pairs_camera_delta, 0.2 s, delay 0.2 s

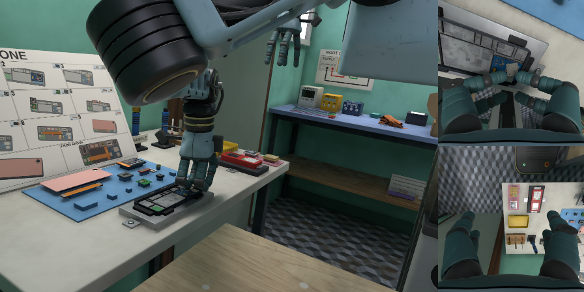R 184 -245 950, -11 96 26, -53 17 -83, 112, tips 19 -66 131, 19 66 131, -19 66 131, -19 -66 131. L -44 94 690, -3 96 29, 23 -28 93, 10, tips 19 13 109, 19 -13 109, -19 -13 109, -19 13 109. Base. Camera 1119, 11 -96 -26

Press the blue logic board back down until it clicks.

R: position x=+0 y=+0 z=+0 | L: position x=+5 y=+2 z=-9 rotation rx=+5.7 ry=+15.8 rz=+1.4 grip=-1 thumb thumb_x=+0 thumb_y=+0 thumb_z=+0 index index_x=+0 index_y=+0 index_z=+0 middle middle_x=+0 middle_y=+0 middle_z=+0 ring ring_x=+0 ring_y=+0 ring_z=+0 | base forward=+0 left=+0 turn_left=+0.0
